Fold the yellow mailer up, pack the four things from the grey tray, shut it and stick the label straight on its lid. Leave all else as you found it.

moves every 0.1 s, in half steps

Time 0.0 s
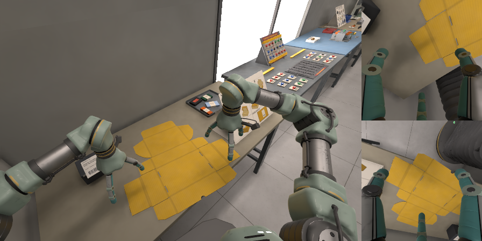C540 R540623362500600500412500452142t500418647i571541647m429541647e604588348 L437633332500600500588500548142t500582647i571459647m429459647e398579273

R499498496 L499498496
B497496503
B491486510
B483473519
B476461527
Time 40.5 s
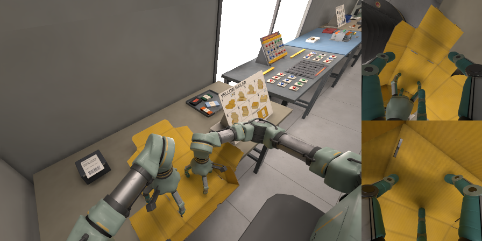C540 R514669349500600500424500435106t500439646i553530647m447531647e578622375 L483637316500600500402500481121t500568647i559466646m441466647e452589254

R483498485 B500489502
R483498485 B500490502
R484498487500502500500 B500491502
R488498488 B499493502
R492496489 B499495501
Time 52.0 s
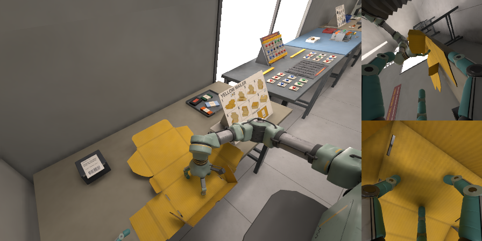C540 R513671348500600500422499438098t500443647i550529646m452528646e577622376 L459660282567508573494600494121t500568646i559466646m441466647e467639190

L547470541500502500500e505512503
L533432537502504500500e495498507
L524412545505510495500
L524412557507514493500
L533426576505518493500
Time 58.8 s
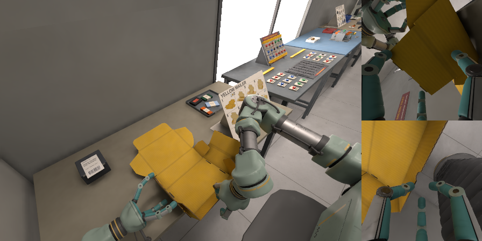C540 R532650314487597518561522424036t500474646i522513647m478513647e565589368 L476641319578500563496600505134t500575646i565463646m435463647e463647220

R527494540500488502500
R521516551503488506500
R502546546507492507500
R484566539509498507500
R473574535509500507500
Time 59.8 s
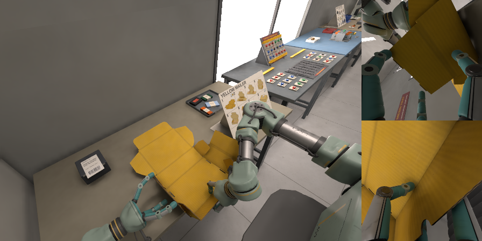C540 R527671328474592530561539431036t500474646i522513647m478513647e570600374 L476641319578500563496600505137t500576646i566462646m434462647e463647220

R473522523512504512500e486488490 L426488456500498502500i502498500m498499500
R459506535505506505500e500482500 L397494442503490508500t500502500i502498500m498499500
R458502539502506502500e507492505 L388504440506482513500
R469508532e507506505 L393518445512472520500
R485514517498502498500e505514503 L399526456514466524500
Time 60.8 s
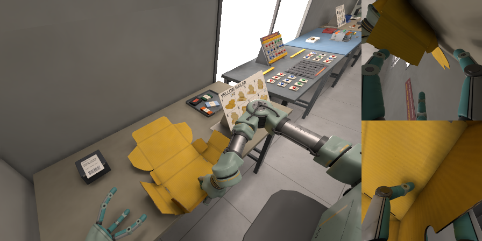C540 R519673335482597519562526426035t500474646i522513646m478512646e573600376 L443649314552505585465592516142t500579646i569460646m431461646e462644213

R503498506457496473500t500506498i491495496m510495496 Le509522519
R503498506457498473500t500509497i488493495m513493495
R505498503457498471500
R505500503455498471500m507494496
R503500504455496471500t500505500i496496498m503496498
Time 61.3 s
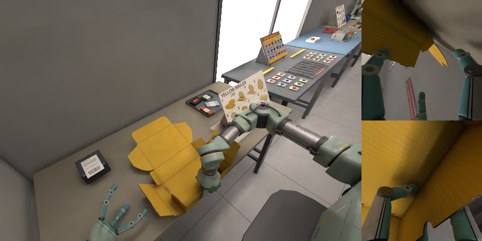C540 R519671335498600495564497424018t500480643i513509643m488509643e578603379 L443650317549505587461590517142t500579646i569460646m431461646e463647215

R501498506455496473500t500500502i501499500m498499500
R499496506457496473500t500497503i504500501m496500501
R499498506457498473500t500495503i505501502m495501502
R499498506459498474500i505501502m495501502
R501500504468498481500t500495503i502499502m498500502
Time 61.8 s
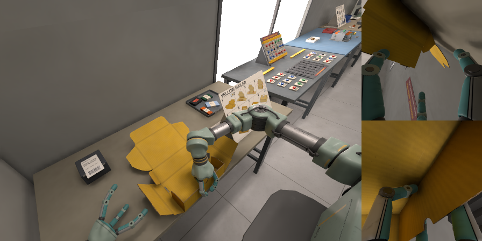C540 R519670336516593468562465430022t500482643i516511645m484510645e576606378 L443650317549505587461590517142t500579646i569460646m431461646e463647215

Ri502499501m499500501
R504502499t500495503
Rm499500500
hold
Rt500495502i501499500
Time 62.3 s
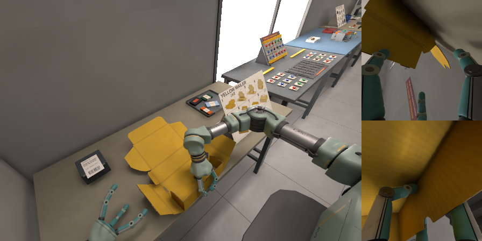C540 R519669337519590461561458433025t500481644i517512646m482511646e575607377 L443650317549505587461590517142t500579646i569460646m431461646e463647215

L513498506500498500500
Rm499499500 L530498519500492500500
L545498537500492498500
Ri501500500 L552498556
L554496570
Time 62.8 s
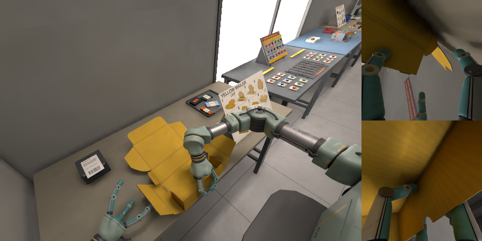C540 R519669336519590461561458433026t500480644i518512646m482511646e575607377 L448650321546504589461591516142t500579646i569460646m431461646e465650215

L554498580502502498500
L548496583501504496500
L539498587500506490500
L527498589500510486500
L519498590501512482500i499501501
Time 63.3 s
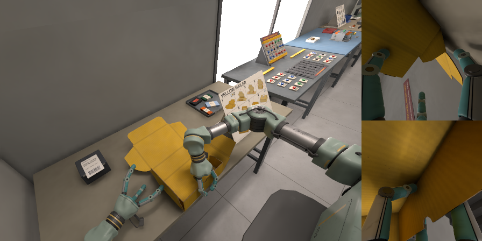C540 R519669336519590461561458433026t500480644i518512646m481511646e575607377 L456651340550501587467593518142t500579646i569460646m431461646e466653228

L517498590500514478500
L524498585500516476500
L530492570501516480500
L539484548505518491500
L542474519509518507500i497503501
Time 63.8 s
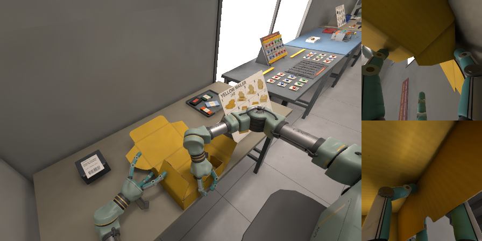C540 R519669337520590461561458433027t500480644i519513646m481510646e575607377 L460649353559493580482596522142t500581646i569459646m431461646e467651248

L546466494516520524500i497503501
L550462473518522534500t500497501
L554462461519522539500t500496502
L561468451517522542500t500494502m501500500
L564476447519522541500t500493502i502501500
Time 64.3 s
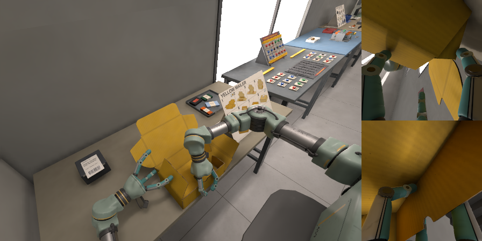C540 R519669337519590461560458432027t500480644i519514646m481510646e576607377 L469643348570501571463586535142t500584645i565461647m432461647e465647246

L566488448519518543500t500491503i497504501m506503502
L561498455519512543500t500489504i493506502m508505503
L556506468517504544500
L548514482515494542500e505518459
L537514494508484537500
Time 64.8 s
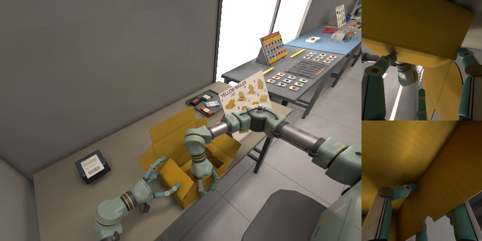C540 R519669337519590461560458432028t500480644i519515646m481510646e576607377 L478644341570515570441567545130t500585645i553464650m439465649e463647236

L530512499497474531500
L520506501488466524500
L517502503483462519500m501500500
L511504504481458517500
L509504505481458517500
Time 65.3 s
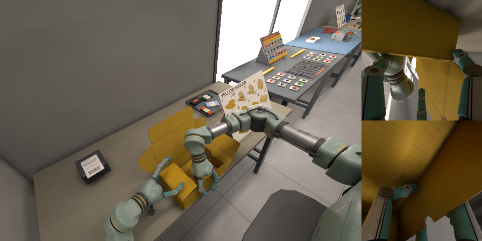C540 R519669336519590461560458432027t500481644i519514646m481510646e576607377 L480646342548533581423559522125t500577648i555463649m440465649e462646228

L509506505478462516500t500492502i501504500m503502500
L509506503475472510500t500493501i499505500m505503500
L510508500470478505500t500493500i498506500m506504500
L512510498468484501500t500493500i496507500m507504500
L514510498468484501500t500493500i494508500m508504500
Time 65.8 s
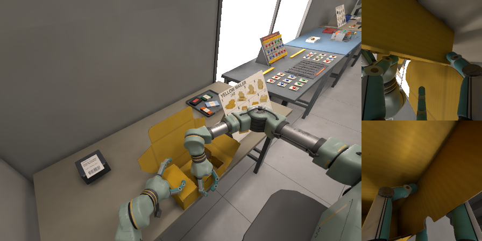C540 R519669336519590461560458432027t500480644i519514646m481510646e575607377 L481648342532550580418557497108t500565649i550466649m448470649e458639227

L513512496468486501500t500492499i493509499m509505499
L513514496466486502500t500491499i492509499m509505499
L512516496466486502500t500489499i492510499m510506498
L512514496465488500500t500492499i494509499m506504498
L512512496463488498500i498507498m502502498
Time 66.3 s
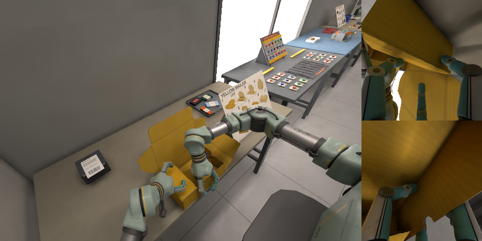C540 R519669336519590461560458432028t500480644i519514646m481510646e575607377 L483651341526567569420555476082t500553648i539472647m461477647e456633234

L514512498463490496500t500497499i500504499m499499499
L514512498461490496500t500502499i506500500m494496500
L514512498463492496500t500504499i510498500m492495500
L514510498461492496500t500505500i512497501m492495500
L514512498461492494500t500501500i509499500m497498500
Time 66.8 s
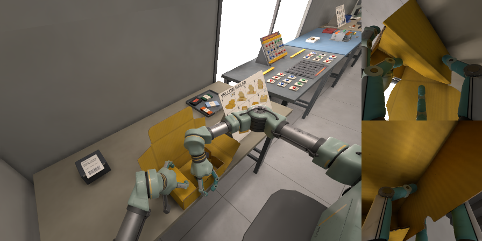C540 R519669336519590461560458432028t500480644i519514646m481510646e575607377 L485654341524582552424549458093t500556647i543470646m453472647e455626244

L513512496461492494500t500499500i508501500
L513512494463492494500t500496500i499506500m503502500
L511512494463490496500t500489500i488512499m513508499
L511514494463490498500t500481498i476518496m524514496
L508516497462492504500t500470493i464525487m536521488
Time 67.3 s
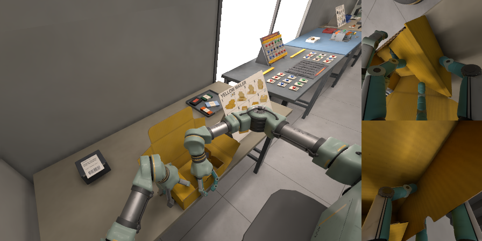C540 R519669336519590461560458432028t500480644i519514646m481510646e575607377 L487657339525592530429538441065t500547646i531478645m469482645e456619254

L508518501465494510500t500478495i477517492m522513493
L511520504470498515500t500479496i488510496m510506497
L511518506475498518500t500485498i501502502m499501502
L509518505481500517500t500493500i511495506m490495505
L505518505484500515500t500501501i519490507m482491506
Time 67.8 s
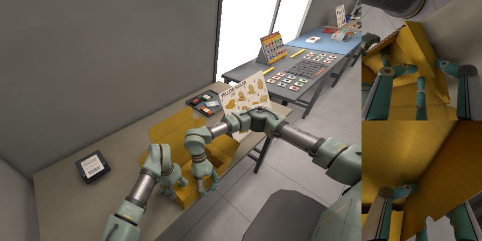C540 R519669336519590461560458432028t500480644i520514646m481511646e576607377 L486660339514598512427518434040t500539645i518488642m481487642e459612264

L503518504486500513500t500503501i521489506m481491505
L497516505488500510500t500500501i516493503m486494503
L494512503488500510500t500498501i507497501m490497502
L492508499489500510500t500495500i492505499m505506500
L492504499t500484496i476514493m522515493
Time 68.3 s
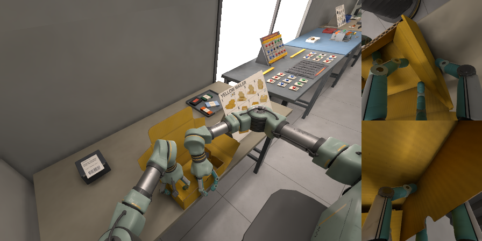C540 R519669336519590461561458432028t500480644i520514646m481510646e576607377 L485663339506600504426507433060t500539647i531482646m467479647e461609270

L491502497495500505500t500474491i464521483m536523483
L493500497t500471488i465520479m536522478
L496498499t500478491i481512488m519513488
L500494500498502500500t500480493i492505498m508505499
L502492500t500488498i498499504m501499505
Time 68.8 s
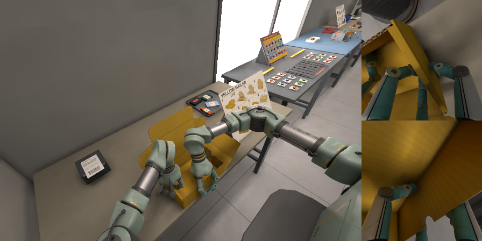C540 R519669337519590461560458432028t500480644i520514646m481510646e576607377 L483665338505600501426504433008t500524644i505500635m494499635e461608270

L500494500498502500500t500494499i502496505m497496506
L500494500498500500500t500498499i505495505m494495505
L498496498496500503500t500489495i495501498m504501498
L495496497t500479488i483510486m517510486
L493498497t500478487i481512483m519513484
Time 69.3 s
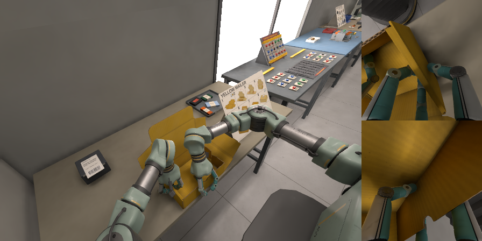C540 R519669337519590461560458432028t500479644i520514646m481510646e576607377 L482665338504600499426502433004t500519643i505498639m494498638e462607270

L493494497t500481491i484509489m516509490
L493492497500500498500t500485494i486507492m513507493
L493492495t500478489i479511485m520511486
L491494495500500498500t500477487i477512481m521512482
L491496495502500498500t500475485i475514478m524514479
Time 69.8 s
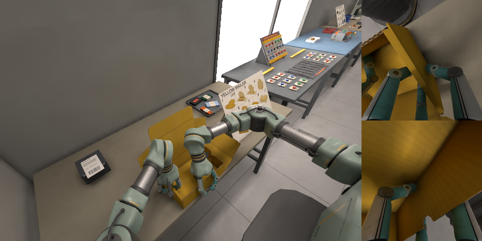C540 R519669337519590461561458432028t500479644i519514646m481510646e575607377 L481664337505600498426503433003t500516644i505497641m495496640e461607270

L489496496502500498500t500475485i474515478
L489496496i474515477m525515478
L489496496500500498500i474516477
L489496496t500476485m525516478
Li473517476
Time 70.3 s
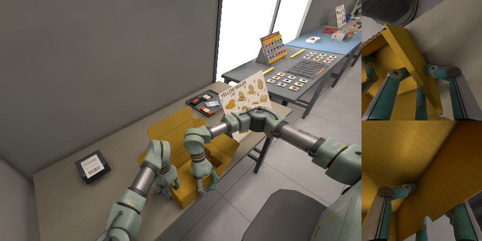C540 R518669337519590461561458433028t500479644i519513646m481510646e575607377 L480664337507600499426504433003t500515644i505495641m495495641e461608269

hold
Lm525517477
Lt500476484
L493498497
R508506497499500496500
R510506496512500500500
R512502496525502506500
R514500498537502512500i500498500m500501500
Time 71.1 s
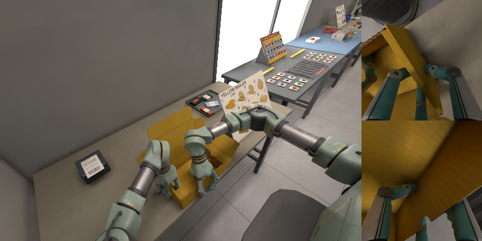C540 R519669337517593468562465430028t500478644i519512646m481510646e575605377 L479664337507600499426505433003t500515644i505495642m495495641e461607269

R512494498541502515500t500495503i503501501m497503501
R510476496541502517500 Li473517475
R505454493539504518500t500496502 L497498494m526517477
R494426487534504519500 L492498487t500475484
R484410478528508520500t500500499i501500500m499500500 L482498477
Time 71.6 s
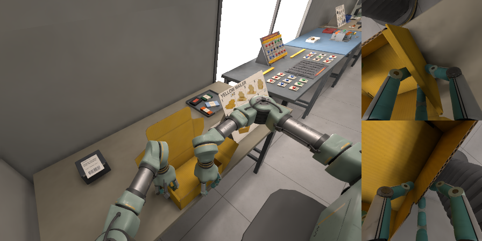C540 R519662337505600494563492422036t500473647i522513647m478513647e576596377 L478664336507600499426504433002t500515644i505496642m495496641e460607268

R467414463524516520500 L474498468
R451428447519526519500 L470498465
R436444436517534519500 L467498463
R425454429515538520500 L470498466
R420466424515540520500 L478498475
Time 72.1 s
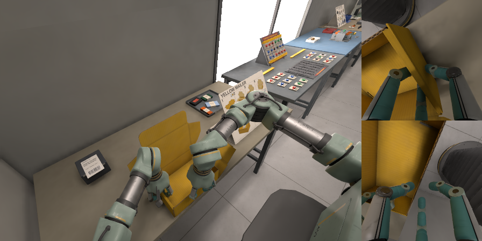C540 R507649326492599508546511412036t500474646i522513647m478513647e566586369 L472664329507600499426504433002t500515644i505496642m495496641e457607261

R413478419515540520500 L489498486
R407490416515538520500
R405500415513536518500
R415508429511528514500
R430514447
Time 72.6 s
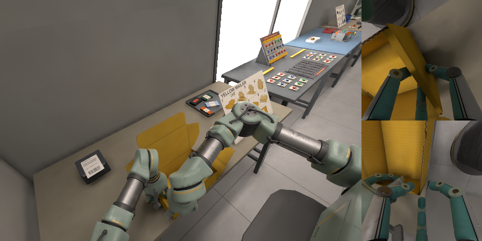C540 R489649311484597520522524405036t500474646i522513647m478513647e549584350 L471664328507600499426504433002t500515644i505496642m495496641e456607259

R456512469503508506500
hold
hold
hold
hold
R499506496
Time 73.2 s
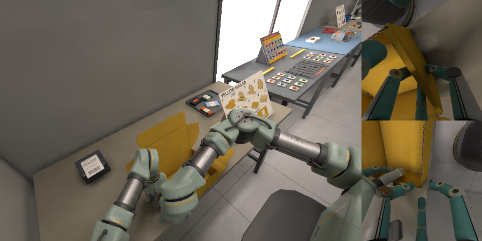C540 R484650308483596521519525405036t500474646i522513647m478513647e545586344 L471664328507600499426504433002t500515644i505496642m495496641e456607259

R495516495
R495526495 L502502500
R499534496 L502506500
R502536500 L502510500
R502546500t500501501 L502514500
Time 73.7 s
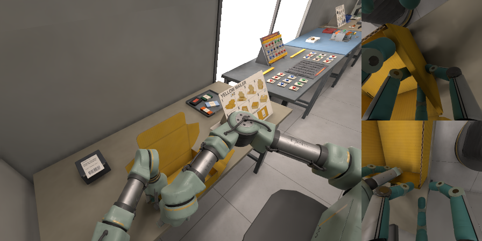C540 R483653307481596523518526405036t500473645i522513647m478513647e544588343 L471664328506600499426504433002t500515644i505496642m495496641e456607259

R502546500 L502514500
L502514500500500498500
Rt500502503 Lm526517476
R500534502t500503503
R507502505t500504503
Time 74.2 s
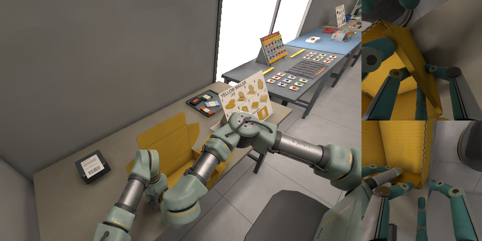C540 R484653307480595526518529406037t500472646i522513647m478513647e543588342 L471665328506600500426504433002t500515644i505496642m495495641e457608259

R516468511t500501503i502501500m498501500
R538452532
R564440554t500498500i503502500m497502500
R588444575496502499500t500496499i503502500m497502500
R597456585496504501500t500499499i501500500m499500500
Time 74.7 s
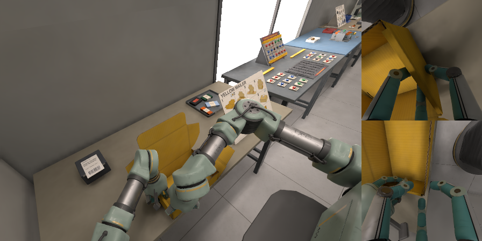C540 R493645316482596522519525405042t500471648i525515647m475515647e550582351 L471665328507600499426504433002t500514644i505496642m495495641e456607259

R598464589494506501500t500495499i504502500m496502500
R594470588490510502500t500497499i502501500m498501500
R587472583486514502500t500493499i505503500m495503500e598508589
R578474576480520503500t500498500i502501500m498501500
R569476572474524504500t500494500i505503500m494503500
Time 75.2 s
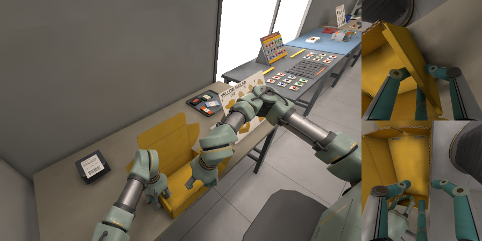C540 R510640332482597515510517402052t500465647i529517647m471517647e570581370 L471665328507600499426504433002t500514644i505496642m495495641e456607259

R562478567469528507500t500497500m497502500
R559478563465530508500t500494500i506504500m494504500
R559478561463532508500t500497500i503502500m497502500
R559480561463532508500t500494500i505503500m495503500
R557480561463534508500t500497500i503502500m497502500
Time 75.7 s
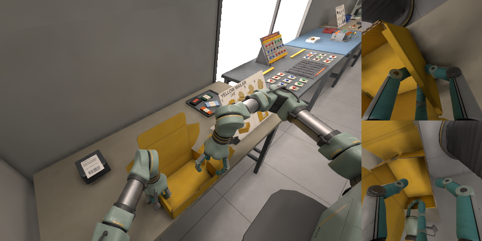C540 R521636343478598497491495401065t500459647i535520647m465520647e591589384 L471665328507600499426504433002t500515644i505496642m495495641e456607259

R557482563463534508500t500494500i505503500m495503500
R559484563463534508500t500497500i503502500m497502500
R562490565465532508500t500494500i505503500m495503500
R564496566465532510500t500497500i503502500
R566504568465534510500t500494500i505503500m494503500
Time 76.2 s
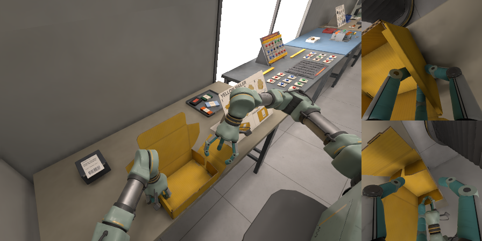C540 R533633357469592477468467411080t500452647i541524647m459524647e613598390 L471665328506600499426504433002t500515644i505496642m495495641e456607259

R571510571465536510500t500497500m497502500
R575516573465536510500t500495500i505503500m495503500
R577520574467536510500
R577524572467534508500
R577526572467534508500
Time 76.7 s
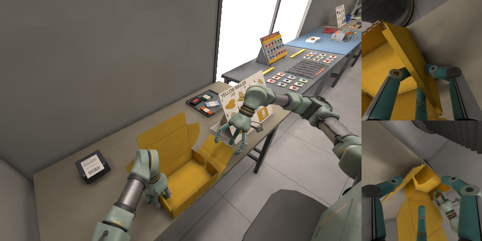C540 R548637371456583465451446432091t500447647i546527647m453527647e638608389 L471665328506600499426504433002t500515644i505496642m495495641e456607259

R575526573467534510500
R573528571467534510500
R558536565471530509500
R536550555475522506500
R501576542482508503500
